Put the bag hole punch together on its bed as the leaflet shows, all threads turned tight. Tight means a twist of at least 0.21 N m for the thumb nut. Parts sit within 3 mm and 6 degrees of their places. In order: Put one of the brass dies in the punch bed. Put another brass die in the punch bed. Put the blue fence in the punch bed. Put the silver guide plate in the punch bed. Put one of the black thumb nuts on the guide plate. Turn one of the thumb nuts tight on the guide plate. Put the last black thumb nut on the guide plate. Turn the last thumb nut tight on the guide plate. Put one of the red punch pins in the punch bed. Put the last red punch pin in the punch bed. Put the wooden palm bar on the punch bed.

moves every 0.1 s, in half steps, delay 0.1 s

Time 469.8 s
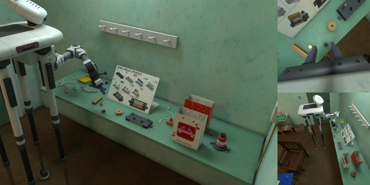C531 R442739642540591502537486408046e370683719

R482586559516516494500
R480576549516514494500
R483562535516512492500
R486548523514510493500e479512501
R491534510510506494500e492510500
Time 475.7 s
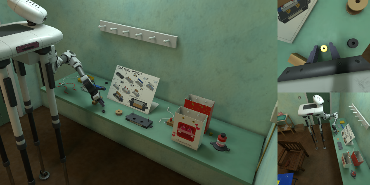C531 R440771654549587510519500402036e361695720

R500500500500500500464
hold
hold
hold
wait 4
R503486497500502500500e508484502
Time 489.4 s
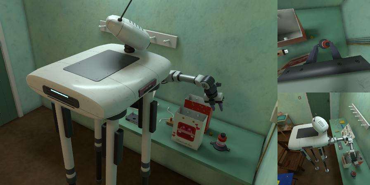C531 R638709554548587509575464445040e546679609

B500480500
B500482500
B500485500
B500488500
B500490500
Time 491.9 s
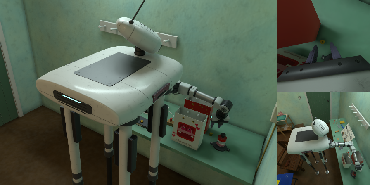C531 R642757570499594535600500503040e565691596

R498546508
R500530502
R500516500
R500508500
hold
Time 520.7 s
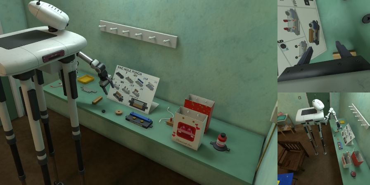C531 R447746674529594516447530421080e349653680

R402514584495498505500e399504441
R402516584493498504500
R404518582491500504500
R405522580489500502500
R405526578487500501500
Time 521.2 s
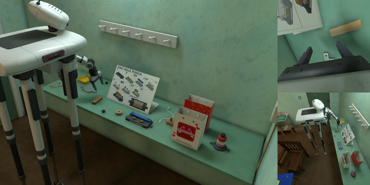C531 R420751697526596509447522418080e329654666

R406530576482500500500
R411530573480500499500
R421534563476500496500
R434536554474500496500
R450536539475502494500
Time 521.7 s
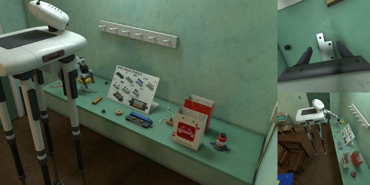C531 R401759713529595492447508415080e322666663

R467532525479502495500
R485528511484500496500
R495524503492500498500
R498516500
R500506500500500500500
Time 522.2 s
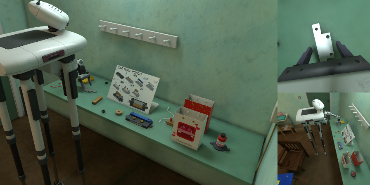C531 R396765716532593480447500415080e324675665

R500500500
R500500500
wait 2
R500516500500500500493
R500530500500502500500
R502534500
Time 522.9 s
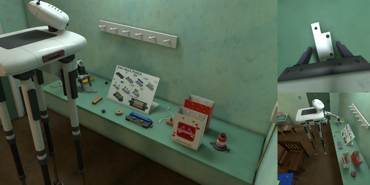C531 R396768716532593480446500416080e324677665

R502526500
R500516500
hold
hold
R500500500500500500460
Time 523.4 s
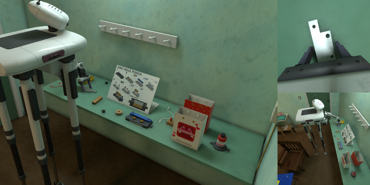C531 R396772716531593480446500416066e325679666

R500500500500500500460
R500500500500500500460
R500500500500500500490
R500500500500500500490
R500500500500500500490
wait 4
R502486499504500501500
R506470493509500504500
R520454478519502509500
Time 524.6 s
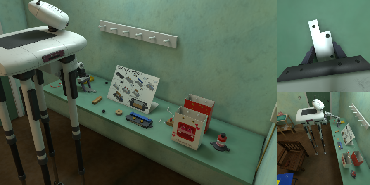C531 R397770716530594482446502416059e324676665

R536448461524504510500
R558448440526504510500
R574452423525502508500e516428500
R586458414521502505500
R593462413518502502500
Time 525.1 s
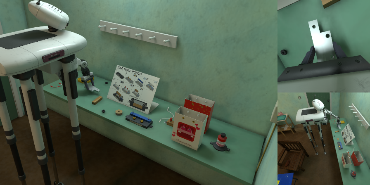C531 R412758700522597503443515419059e326658665

R597468414514502501500
R597472412510502500500
R599476413509502498500
R601476413507500497500
R603480413505500497500
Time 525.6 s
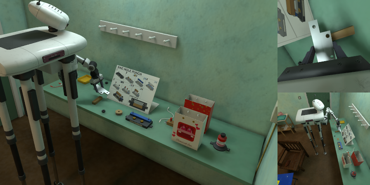C531 R437751677522597512442523422059e344653677

R603482413503500497500
R603484412501502494500
R605486412
R605488412497500493500
R605490412496500493500
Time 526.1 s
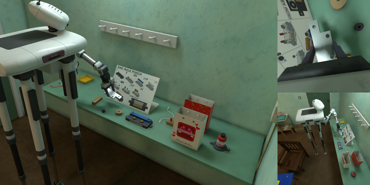C531 R461748657525596513442526423059e375660690

R603492412493500494500
R604494410493500494500
R604498408489500493500
R604500408487500493500
R602504407483500494500
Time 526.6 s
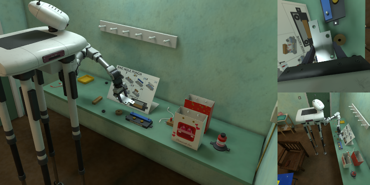C531 R488747633530595506444523420059e410669690

R598508408481498493500
R589512412479498495500
R577518420478500497500
R559524434475500500500
R541528450477500501500
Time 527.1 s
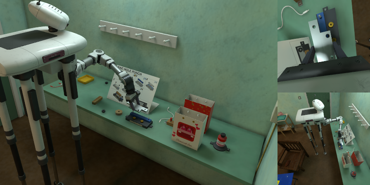C531 R510750611532594490445510417059e432681682

R521526472484500500500
R507522489490500500500
R500514498
R500506502
hold
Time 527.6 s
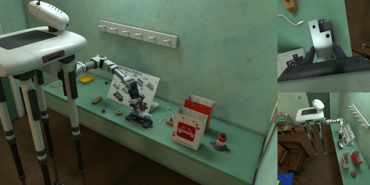C531 R514756605532593480445500416059e433687681

R500500502
R500500500500500502500
hold
hold
hold
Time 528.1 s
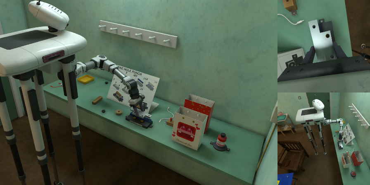C531 R514756605531593479445500416059e433687681

R500498502
R499500504
R497504503500502500500
R498508501
R500510500
R500510500
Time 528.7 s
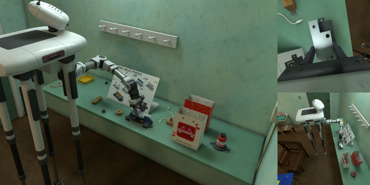C531 R514758606531593479444500417059e433688681

R500510500
R500512500
R500514500
R500512500
R500510500
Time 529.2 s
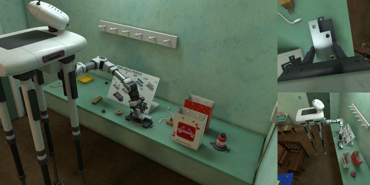C531 R514761605531593479444500417059e433690681

R500510502
R500508502
R500508502
R500506500
R500504500
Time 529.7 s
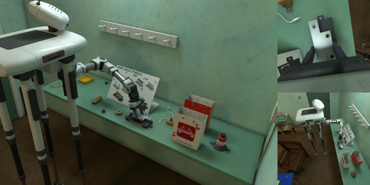C531 R514763605531593479444500417059e433691681

hold
hold
R498502501502500500510
hold
hold
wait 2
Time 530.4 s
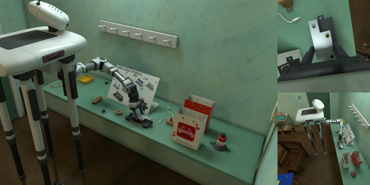C531 R514763606532593479445500417069e433691681

hold
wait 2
R500484500502500500483
R497468505504500501500
R482452523512504501500
R465446543522508501500
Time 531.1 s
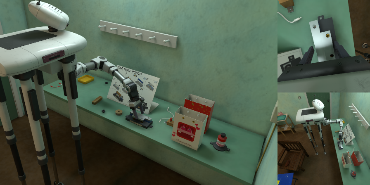C531 R513759606531593481444502417069e432686682

R445444565529510501500
R430446580531512501500
R419448592529514501500
R414452595528514503500
R411458596526514504500
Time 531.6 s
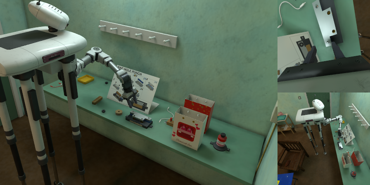C531 R495744628530595503435523427052e415667689

R411462596526516504500
R411466598524516504500
R411470598521516505500
R412474600519518507500
R414478601519518507500e363476482
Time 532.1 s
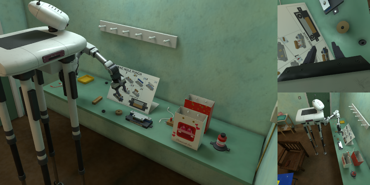C531 R474737650529594517426533442052e383653689

R416482603517518508500e361500477
R418486604517518508500e370500467
R421490607514520510500
R425496610512520511500
R428502612508520510500
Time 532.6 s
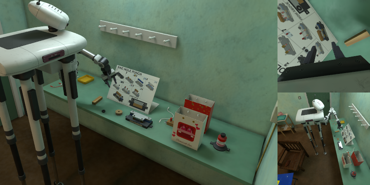C531 R454733677526593526415535460052e352650680

R433508616505520512500
R441514618503520513500
R449520617501520513500
R457530619499520514500
R465534621496520516500
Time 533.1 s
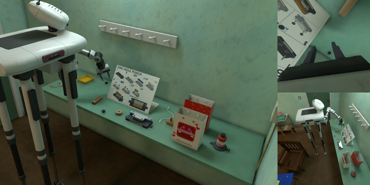C531 R437737710521595524406526479052e342652675

R474542619492518515500
R482548617490516514500
R494556614488514516500
R501560607486512517500
R507562592486510517500
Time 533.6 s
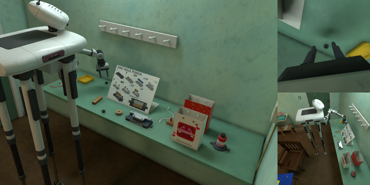C531 R433748737512598513401513489052e355665685

R509560576486508515500
R509556556487506511500
R508550537489504510500
R506542518494504507500
R503532505497502505500
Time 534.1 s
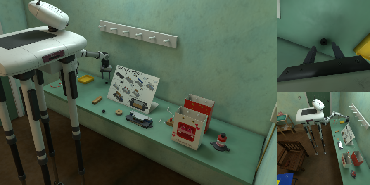C531 R435763753501600500400501495052e373678692

R500516500
R502506500
hold
hold
hold
R500516498500500500492
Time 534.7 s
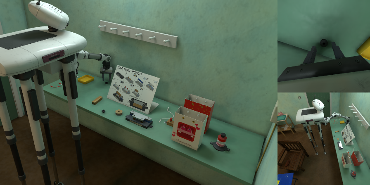C531 R435765753500600500400500495052e375679692

R501534496
R501540496
R500532500
R500518500
R500506500
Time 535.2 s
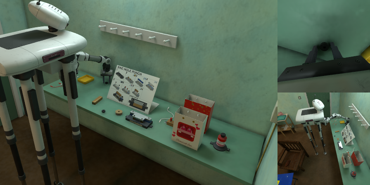C531 R435772753500600500400500495044e376683692

hold
R500500500500500500460
R500500500500500500460
R500500500500500500460
R500500500500500500460
hold
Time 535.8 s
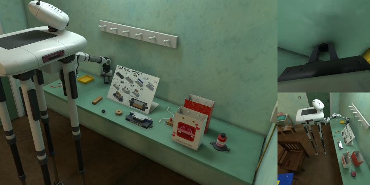C531 R435773753500600500400500495028e376683692

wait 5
R500488500502496499500
R500474500507492497500
R497458495513482497500
R493448486516474494500
R490440473519466490500
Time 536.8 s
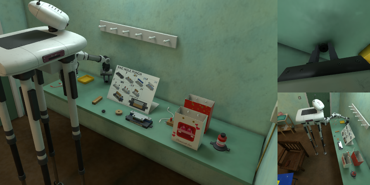C531 R435765752502600508401503483028e369676691

R490434463519460488500
R493434453518456486500
R496436446514454483500
R500440440511454480500
R507442438509454478500
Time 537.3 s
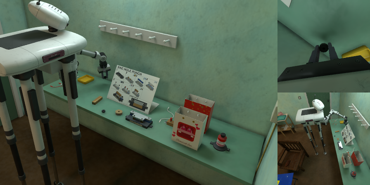C531 R433750741508597523414518453028e354660684

R512446433506452477500e461464472
R515450429504450476500
R520454427500450475500
R524458424496450474500
R529462423493450476500
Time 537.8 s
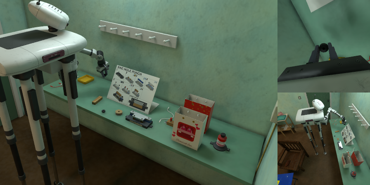C531 R437737723516593532447536423028e346651678

R533466422491450475500
R538470419490450475500
R542474419485450476500
R546478418483450475500
R549482417483450477500
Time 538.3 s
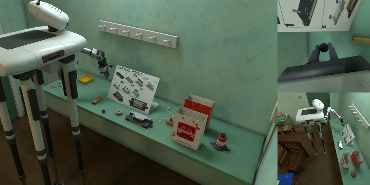C531 R446729702522592532493534406028e347649678

R549486417482450479500
R551490415480450481500
R555494416477450482500
R557496415477450482500
R559500415477450484500
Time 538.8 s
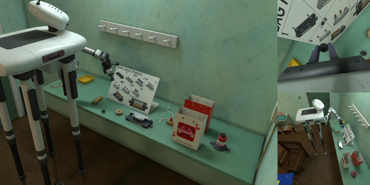C531 R460726678525593525543512411028e359652684

R559504415476450488500
R561510416474452490500
R561512416475452492500
R561516416475450494500
R561520416476450496500
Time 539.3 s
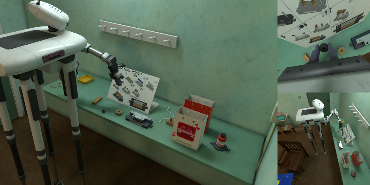C531 R474728659524596516574492434028e383656690

R561526416478450499500
R559530417477450501500
R559534417479450503500
R556540419480450506500
R553546422484450508500
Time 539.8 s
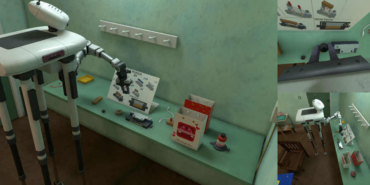C531 R489735637518598507595484475028e412664689

R550550428485450511500
R541552438489454514500
R531554448490460514500
R519550463495468513500
R512546476497476512500
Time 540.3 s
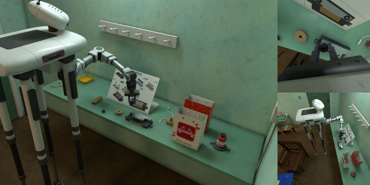C531 R500749621505600501599495516028e433674681

R505536489498484508500
R501528496499492504500
R500514500
R500506500500498500500
R500502500
